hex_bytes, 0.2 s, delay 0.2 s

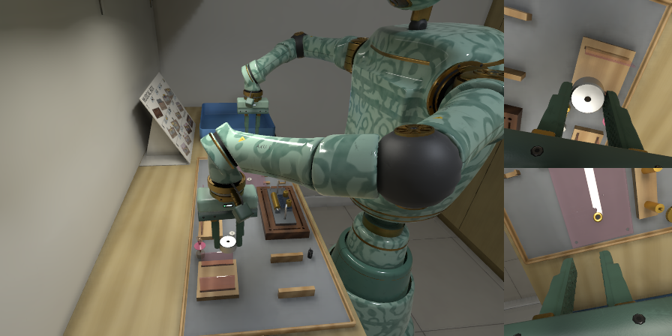R 11 431 1046, 0 100 0, -100 0 -10, 27. L -38 436 462, 0 100 -1, -99 0 -15, 35. Base. Camera 570, 1 49 87, 100 -3 0

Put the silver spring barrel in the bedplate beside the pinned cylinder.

800800800800800800C1F66B6507FA7E98097ABC7F800800800
